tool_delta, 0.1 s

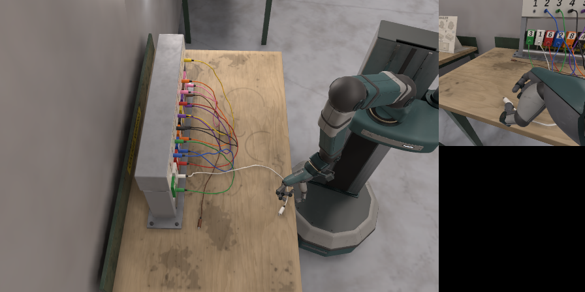R 263 1282 573, -9 77 -63, -99 -4 10, 18, tips 17 24 106, 17 70 108, 7 43 74. Base. Camera 1340, 0 84 54, 100 0 0

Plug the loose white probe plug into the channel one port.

R496493506500506504501t500500500i500500500m500500500 B500500500
